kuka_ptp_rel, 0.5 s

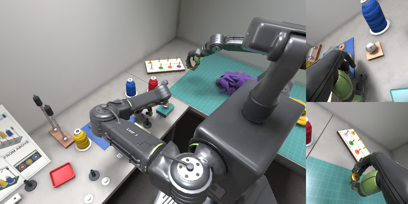R joints 113 82 -115 117 65 -60 49, 457 -383 140, -1 0 -100, 99 -12 -1, 17, tips 15 32 124, 24 64 125, 6 64 124, -10 43 56, -22 42 51. L joints 83 9 -104 98 -132 95 -61, 468 -6 28, 0 1 -100, -90 -43 0, 24, tips 16 -19 107, 17 -74 107, 6 -43 74, -10 -40 66, -21 -40 59. Torso joints 362. Base. Camera -17 401 782, 49 -49 -73, -69 -72 2

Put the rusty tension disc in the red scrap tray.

R: PTP_REL {A1 -0.07, A2 -0.03, A3 -0.05, A4 -0.04, A5 -0.06, A6 0.09, A7 0.04}
R: GRIP(2.1)
L: PTP_REL {A1 5.45, A2 -1.34, A3 6.02, A4 3.73, A5 4.74, A6 3.19, A7 -5.96}
L: GRIP(24.6)
